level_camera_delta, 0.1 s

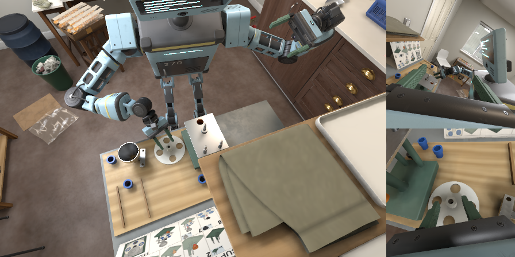R -131 828 352, 44 75 -50, -74 -1 -67, 52. L 304 426 567, -88 7 -46, -46 -31 83, 110. Base. Camera 900, 0 89 46, 100 0 0

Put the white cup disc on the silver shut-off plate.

R506518496500500500500 L500500500500500500500
